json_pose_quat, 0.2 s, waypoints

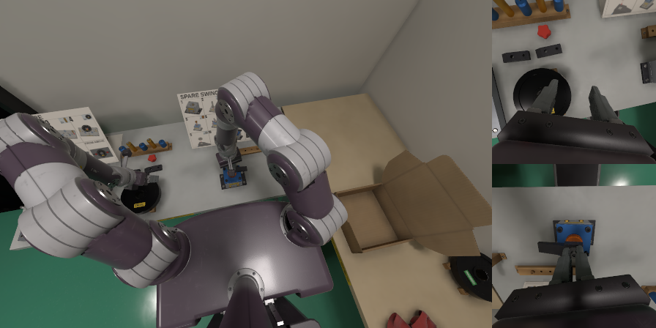R 381 -21 148, 0 -1 -100, -17 98 -1, 12. L 395 335 172, 36 -14 -92, -35 -94 1, 60. Base. Camera 5 -12 904, 45 -9 -89, -20 -98 0
{"right": {"position": [0.381, -0.021, 0.148], "rotation": [0.001, 0.087, -0.996, 0.006], "gripper": 0.012}, "left": {"position": [0.395, 0.335, 0.172], "rotation": [0.038, 0.965, -0.175, 0.193], "gripper": 0.060}, "base": [0.000, 0.000, 0.000]}

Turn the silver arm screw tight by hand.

{"right": {"position": [0.382, -0.020, 0.148], "rotation": [-0.002, -0.394, -0.919, 0.002], "gripper": 0.000}, "left": {"position": [0.394, 0.335, 0.172]}}
